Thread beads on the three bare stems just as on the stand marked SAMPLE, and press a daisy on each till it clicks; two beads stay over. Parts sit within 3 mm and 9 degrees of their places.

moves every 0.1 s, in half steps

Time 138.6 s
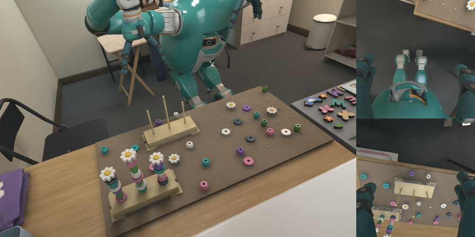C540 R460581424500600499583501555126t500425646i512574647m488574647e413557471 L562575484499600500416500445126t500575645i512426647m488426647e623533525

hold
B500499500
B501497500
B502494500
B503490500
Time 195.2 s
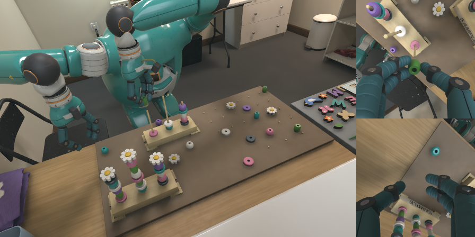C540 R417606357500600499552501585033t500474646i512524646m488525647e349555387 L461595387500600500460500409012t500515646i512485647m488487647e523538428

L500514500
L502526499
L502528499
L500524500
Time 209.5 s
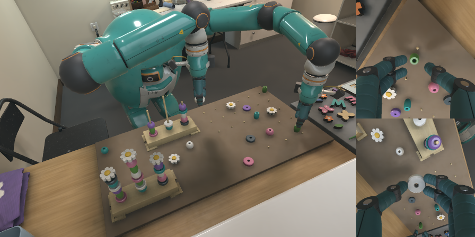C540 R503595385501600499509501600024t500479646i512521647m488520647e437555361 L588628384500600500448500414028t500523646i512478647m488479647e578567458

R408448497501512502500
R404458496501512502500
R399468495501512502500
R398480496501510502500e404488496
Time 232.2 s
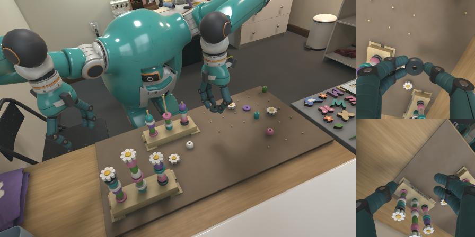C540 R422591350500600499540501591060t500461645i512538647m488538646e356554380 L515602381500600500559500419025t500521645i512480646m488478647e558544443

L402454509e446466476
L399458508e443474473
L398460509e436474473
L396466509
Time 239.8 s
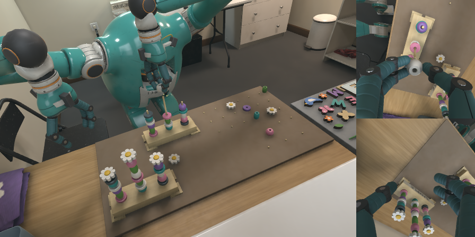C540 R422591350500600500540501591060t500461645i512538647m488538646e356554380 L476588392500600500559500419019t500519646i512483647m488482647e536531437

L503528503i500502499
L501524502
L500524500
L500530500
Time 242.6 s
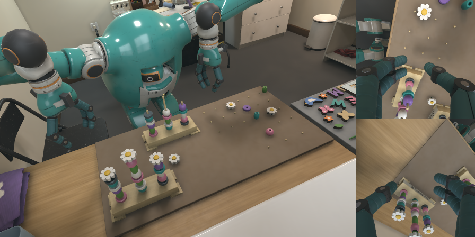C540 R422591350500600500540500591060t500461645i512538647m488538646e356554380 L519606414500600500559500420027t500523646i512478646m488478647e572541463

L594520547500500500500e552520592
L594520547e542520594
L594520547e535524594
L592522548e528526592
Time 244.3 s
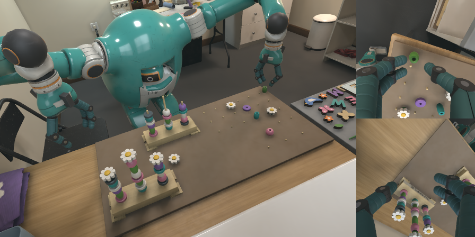C540 R422591350500600500540501591060t500461645i512538647m488538646e356554380 L580628446500600500559500420027t500523646i512478646m488478647e584558520

L501522502
L502544506t500496500i500504500m500505500
L501546504t500495500i500510500m500506500
L501534502t500495500i500505500m500506499
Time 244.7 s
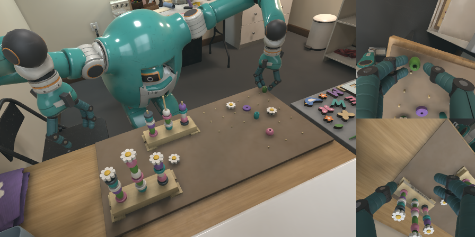C540 R422591350500600500540501591060t500461645i512538647m488538646e356554380 L580635447500600500559500420021t500520646i512482647m488482647e584559519

L500518500t500495500i500505500m500506500
Lt500495500i500504500m500505500
Lt500499499i500501499m500501499
Lt500496498i500503498m500503498
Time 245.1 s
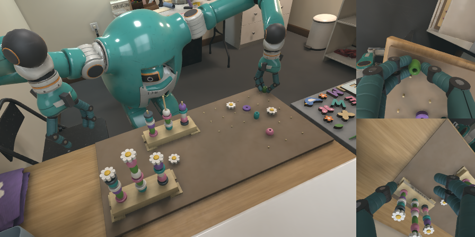C540 R422591350500600500540501591060t500461645i512538647m488538646e356554380 L580637447500600500559500420014t500516646i512486647m488486647e585559519

L500498500
L500484500t500495498i500504499m500504499
L497468499
L480450490
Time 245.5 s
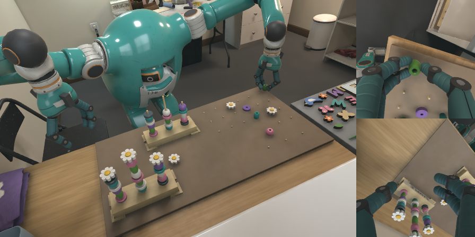C540 R422591350500600500540501591060t500461645i512538647m488538646e356554380 L580634447500600500559500420013t500516645i512486646m488486646e584559519

L461438479e499480485
L441436469
L429436463
L419442459
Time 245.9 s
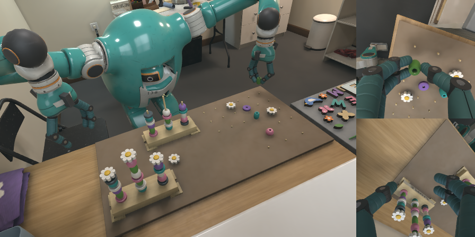C540 R422591350500600500540501591060t500461645i512538647m488538646e356554380 L568620440500600500559500420013t500516645i512486646m488486646e585555513

L416446456
L414450457
L413454455e490466419
L413456455
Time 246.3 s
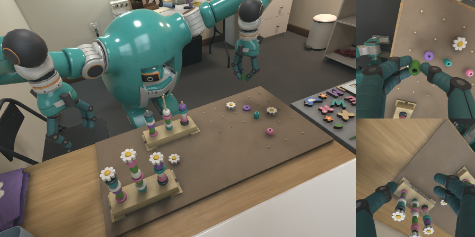C540 R422591350500600499540501591060t500461645i512538647m488538646e356554380 L550609431500600500559500419013t500516645i512486646m488486646e584549497

L413456453
L411458454
L411460454e461462414
L411462454
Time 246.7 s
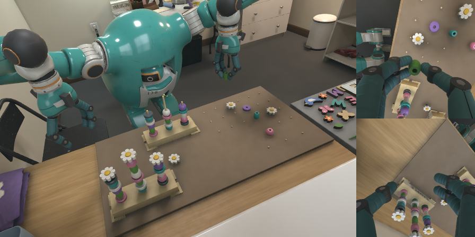C540 R422591350500600500540501591060t500461645i512538647m488538646e356554380 L530600420500600500559500419013t500516645i512486646m488486646e578541478

L411462454500500500500
L408464452
L408466452
L408468452e431470430
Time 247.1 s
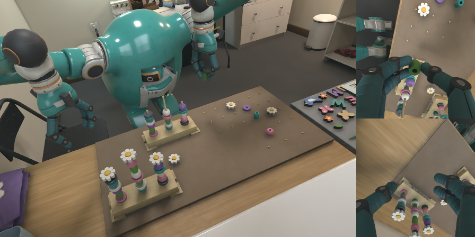C540 R422591350500600499540501591060t500461645i512538647m488538646e356554380 L513593411500600500559500419013t500516645i512486646m488486646e566535460

L408470452e426472436
L408472450e420478438
L408474450e417484441
L410482452e417488447
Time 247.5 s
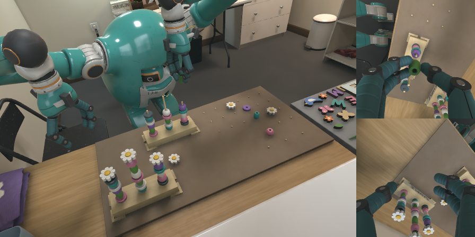C540 R422591350500600500540501591060t500461645i512538647m488538646e356555380 L490586399500600501559500419013t500516645i512486646m488486646e548530446

L416488456
L439502468
L464510480
L485510492
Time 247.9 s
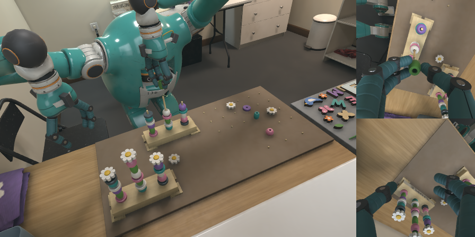C540 R422591350500600500540501591060t500461645i512538647m488538646e356554380 L477585392500600501559500419013t500516645i512486646m488486646e535529438

hold
hold
hold
L501514502
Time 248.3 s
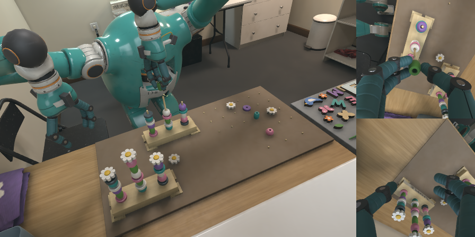C540 R422591350500600500540501591060t500461645i512538647m488538646e356554380 L476586392500600500559500419013t500516645i512486646m488486646e535530438

L501528504
L503530503
L503524501
L500524500
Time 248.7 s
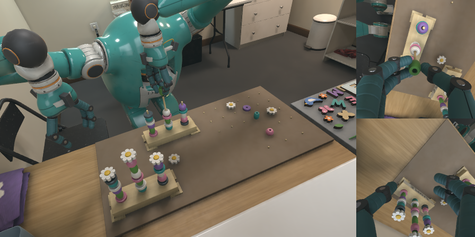C540 R422591350500600500540501591060t500461645i512538647m488538646e356554380 L476591392500600500559500419013t500516645i512486646m488486646e536532437

L500528500
L500538500
L500546500
L500550500
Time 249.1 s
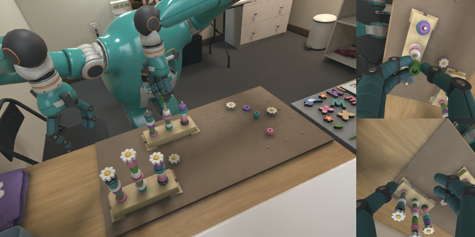C540 R422591350500600500540501591060t500461645i512538647m488538646e356554380 L476599392500600500559500419013t500516645i512487646m488486646e537535435

L500548500t500497500i500502500m500503499
L500534500t500499500i500501500m500501500
L500518500t500501500i500499500m500499500
Lt500502500i500498500m500498500
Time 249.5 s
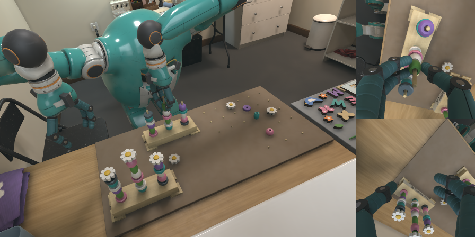C540 R422591350500600500540501591060t500461645i512538647m488538646e356554380 L476607392500600500559500419014t500517646i512486647m488486647e538538434

Lt500503500i500497500m500497500
hold
Lt500500499i500497500m500497500
L500498500t500500499
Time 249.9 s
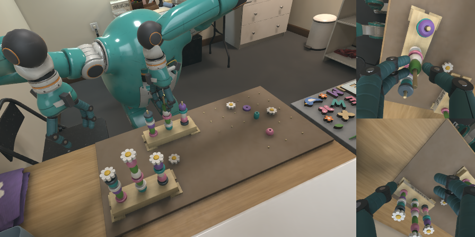C540 R422591350500600500540501591060t500461645i512538647m488538646e356554380 L476607392500600500559500419019t500519645i512483647m488482647e538538433

L500484500500498500500t500501500
L500464500500496500500i500499500
L502438499500492500500
L506420498500490500500t500504500i500495500m500496500
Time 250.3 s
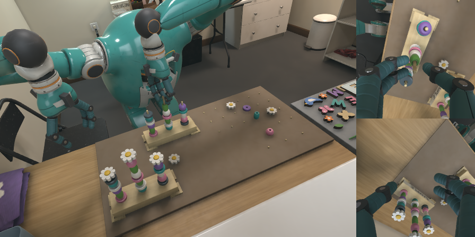C540 R422591350500600500540500591060t500461645i512538647m488538646e356554380 L477599392500600500562500421021t500520645i512482647m488481647e537535435

L518428498500490500500t500506500i500494500m500494500
L537448496500492500500t500505500
L563472492500492500500
L585490489500490500500
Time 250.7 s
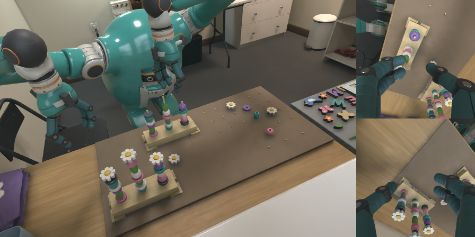C540 R422591350500600500540500591060t500461645i512538647m488538646e356554380 L484587391500600500567500426032t500525645i512476647m488476647e541531440

L597510489500490500500e557508532
L602522489500492500500
L604530489499492498500
L604536489499490498500
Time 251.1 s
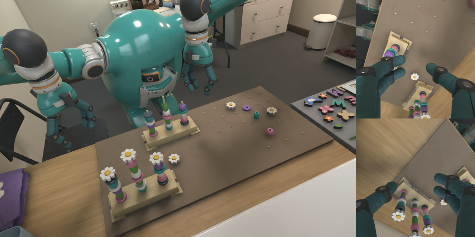C540 R422591350500600500540500591060t500461645i512538647m488538646e356555380 L509592389500600500573500431033t500526645i512476647m488476647e554534447

L599542488502490499500
L597544489502490499500
L597546489500492500500
L597550489498492501500
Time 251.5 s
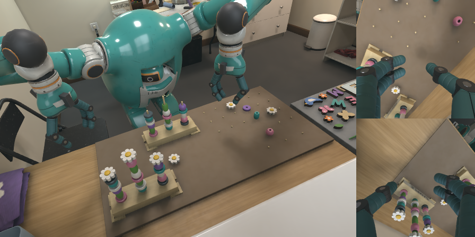C540 R422591350500600500540500591060t500461645i512538647m488538646e356555380 L531602387499600500577501436033t500526645i512476647m488476647e564542452

L596554489499490498500
L593554488499490498500
L589556489500492500500
L589560489500490500500e520530510
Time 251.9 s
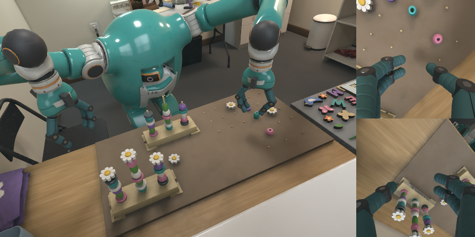C540 R422591350500600500540500591060t500461645i512538647m488538646e356555380 L551615384499600500581501442033t500526645i512476647m488475647e571550456

L584564491499490498500
L573564493499492498500
L551554494500494500500
L528538495498494501500
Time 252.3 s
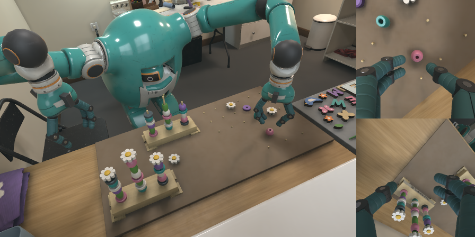C540 R422591350500600500540501591060t500461645i512538647m488538646e356554380 L565627383499600500585501447033t500526645i512476647m488475647e574557456

L510520499
L503506501499498498500
hold
hold
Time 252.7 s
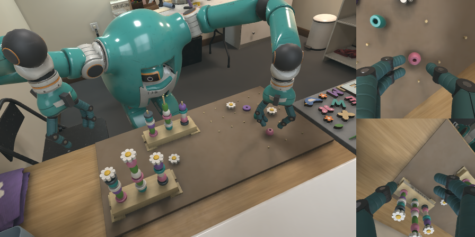C540 R422591350500600500540501591060t500461645i512538647m488538646e356554380 L565629383500600500586500448033t500526645i512476647m488475647e575558456

hold
L500524500
L498546501t500496500i500504500m500505500
L498548501t500490500i500505500
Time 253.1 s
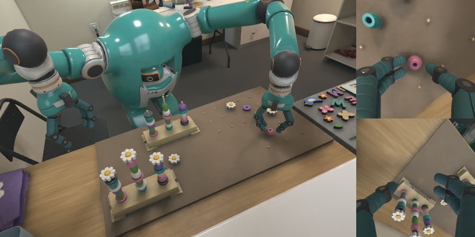C540 R422591350500600500540501591060t500461645i512538647m488538646e356554380 L565635383500600500586500448029t500524645i512477647m488477647e575560456

L500532500t500493500i500505500m500505500
L500518500t500495500i500505500m500505500
Lt500499500i500505500m500505500
Li500501500m500501500
Lt500495498i500502499m500503499
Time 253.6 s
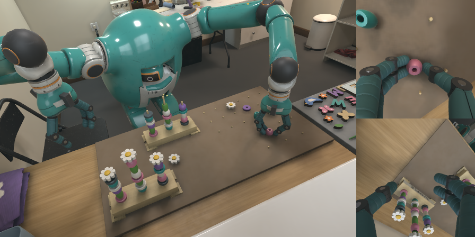C540 R422591350500600500540501591060t500461645i512538647m488538646e356554380 L565638383500600500586500448020t500519646i512482647m488481647e575562455

L502498499t500494498
L500486500500504500500t500493498i500504499m500504498
L496468499500508500500
L482448502500510500500t500495499m500505499
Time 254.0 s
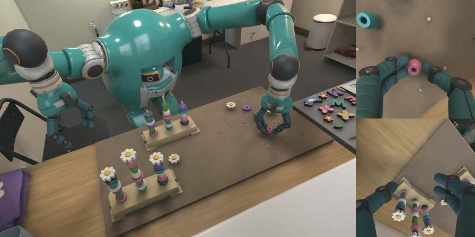C540 R422591350500600500540501591060t500461645i512538647m488538646e356554380 L565635383500600500584500446019t500517645i512482647m488481647e575561455

L463434504500512500500m500505499
L441430507500514500500
L425434508500514500500e482454497
L415440509500512500500e478458490
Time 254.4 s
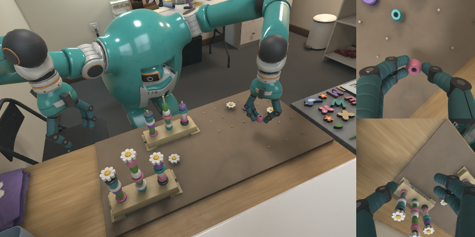C540 R422591350500600500540501591060t500461645i512538647m488538646e356554380 L553620384500600499578499438019t500517646i512482647m488481647e573553456

L411442511503512501500e477466487
L411446511503514501500e473468484
L410450509500514500500
L408454509500514500500
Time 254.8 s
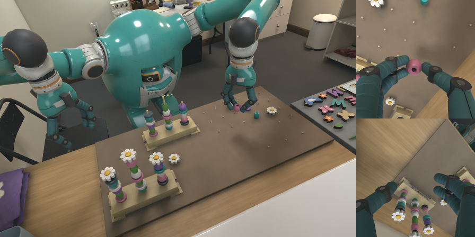C540 R422591350500600500540501591060t500461645i512538647m488538646e356555380 L534609386500600500572500430019t500517646i512482647m488481647e567545453

L406454510501514502500
L404456511501514502500
L404458511500514500500
L404458511500512500500
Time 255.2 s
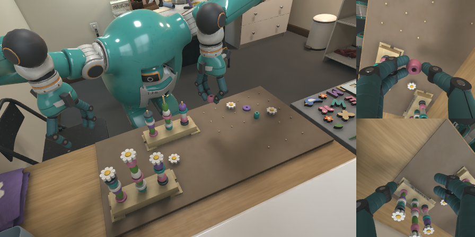C540 R422591350500600500540501591060t500461645i512538647m488538646e356555380 L513599388500600500564500423019t500517646i512482647m488481647e559539447

L404460511500512500500
L404462509500514500500
L404464509501514502500e437470475
L404468511503514501500e435474475
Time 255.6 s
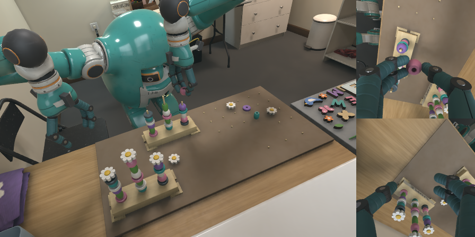C540 R422591350500600500540501591060t500461645i512538647m488538646e356554380 L492590390500600500556500417019t500517646i512482647m488481647e546533441

L411472511500512500500
L433484507500510500500
L457492504500508500500
L479498501501506502500
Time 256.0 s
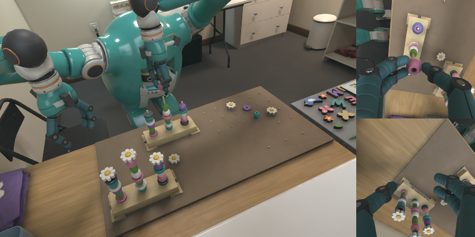C540 R422591350500600500540501591060t500461645i512538647m488538646e356554380 L477586392501600500549500413019t500517646i512482647m488481647e535530437

hold
hold
hold
hold
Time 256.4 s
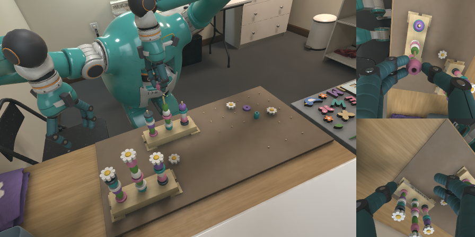C540 R422591350500600500540501591060t500461645i512538647m488538646e356554380 L476586392500600500548500412019t500517646i512482647m488481647e535531437

L503514501
L505528503
L504530501
L502524499
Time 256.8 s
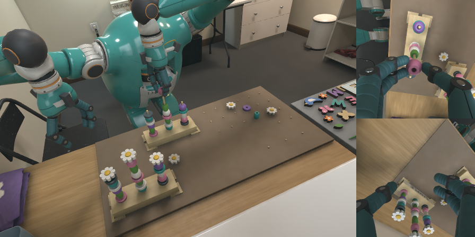C540 R422591350500600500540501591060t500461645i512538647m488538646e356554380 L477591392500600500548500412019t500517646i512482647m488481647e537532437

L500524500
L501526502
L501534502
L500538500t500496499i500503499m500504499
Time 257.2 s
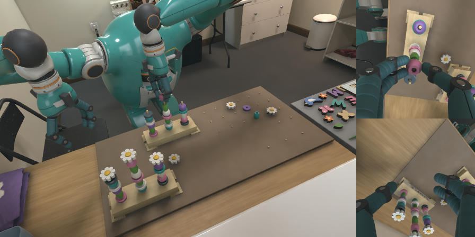C540 R422591350500600500540501591060t500461645i512538647m488538646e356554380 L477597392500600500548500412019t500517646i512482647m488481647e538535435

L500530500t500499500i500501500m500501500
L500516500t500501500i500499500m500499500
L500506500t500502500i500497500m500498500
Lt500503500i500496500m500496500
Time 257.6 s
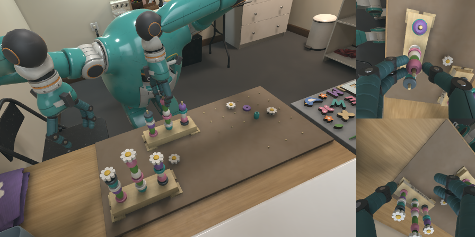C540 R422591350500600500540501591060t500461645i512538647m488538646e356554380 L477601392500600500548500412023t500519646i512480647m488479647e538537434

Lt500504500i500496500m500496500
Li500498500m500498500
L500496500
L500482500500502500500t500501499m500501499
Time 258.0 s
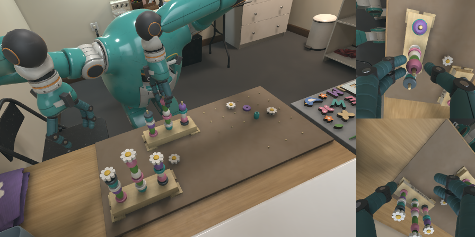C540 R422591350500600500540501591060t500461645i512538647m488538646e356554380 L477601392500600500548500412029t500523646i512478647m488477647e538537434

L503466501500504500500t500503499i500498499m500498499
L516462503500506500500t500508500i500492500m500493500
L535470505500508500500m500493500
L566490510500508500500
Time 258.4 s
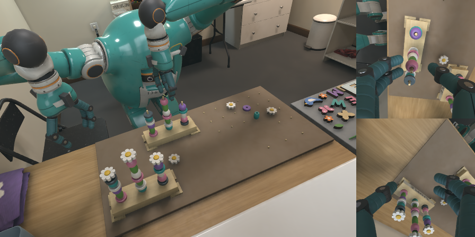C540 R422591350500600500540500591060t500461645i512538647m488538646e356554380 L482594393500600500544500410041t500530646i512471647m488471647e541534437

L592508516500508500500t500502500i500498500
L605522518500508500500e579514548
L607528519500508500500
L607532519500508500500
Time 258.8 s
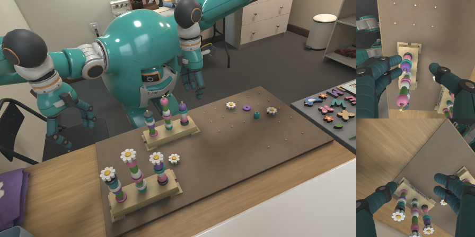C540 R422591350500600500540500591060t500461645i512538647m488538646e356555380 L505598397499600500538500408044t500531646i512470647m488470647e557538447

L605534518500510500500
L605536518501510497500
L605536518501508497500
L605538518500508500500e549526560
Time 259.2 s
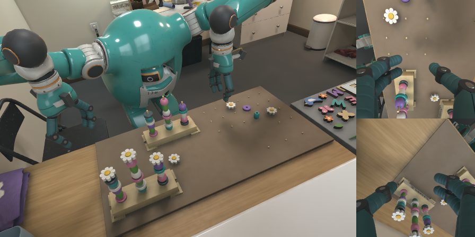C540 R422591350500600500540500591060t500461645i512538647m488538646e356555380 L528606401500600500532500405044t500531646i512470647m488470647e571545459

L605538518500508500500
L603540519500508500500
L602542517500508500500
L602542517499508498500
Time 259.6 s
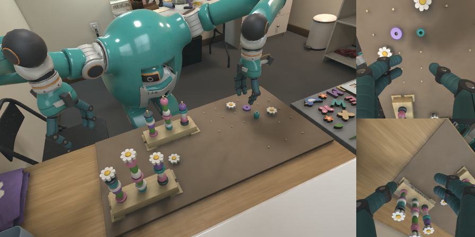C540 R422591350500600500540500591060t500461645i512538647m488538646e356555380 L550615405499600500526500403044t500531646i512470647m488470647e580551472

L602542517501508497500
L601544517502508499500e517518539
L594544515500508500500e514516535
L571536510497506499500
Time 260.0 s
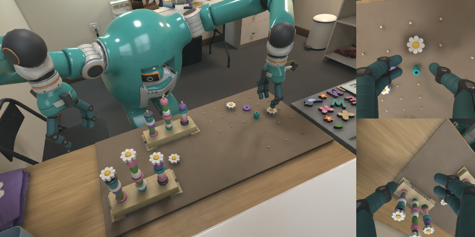C540 R422591350500600500540500591060t500461645i512538647m488538646e356554380 L571625409499600500520500402044t500531646i512470647m488470647e584556481

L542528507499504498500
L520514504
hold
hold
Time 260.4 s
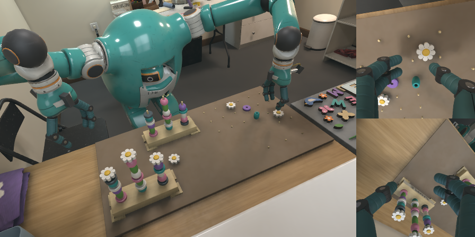C540 R422591350500600500540500591060t500461645i512538647m488538646e356554380 L575627410500600500519500402044t500531646i512470647m488470647e585558483

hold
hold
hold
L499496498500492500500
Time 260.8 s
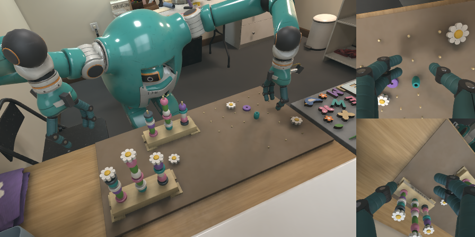C540 R422591350500600500540501591060t500461645i512538647m488538646e356554380 L575627410500600500520500402044t500531646i512470647m488470647e585558483

L501492497500482500500
L506490494500474500500
L511490490500468500500
L518490484500466500500
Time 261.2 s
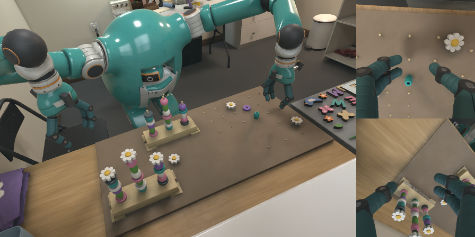C540 R422591350500600500540501591060t500461645i512538647m488538646e356554380 L577625408500600500540500408044t500531646i512470647m488470647e585558482

L524492477500466500500
L530494471500466500500
L534498468500466500500
L535500467500466500500
